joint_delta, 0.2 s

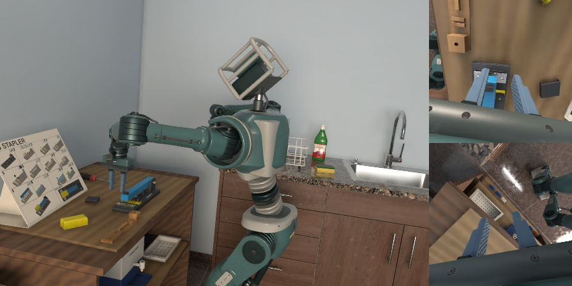R joints 126 72 -121 125 -80 86 -25, 356 -300 179, 1 1 -100, -97 26 0, 37. L joints 107 58 -115 105 -84 76 -38, 449 290 114, 1 -1 -100, 99 14 1, 36. Torso joints 389. Base. Camera -475 1333 577, 44 -88 -19, -88 -46 9

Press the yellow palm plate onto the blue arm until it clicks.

L482538503435499508315506 B500500500
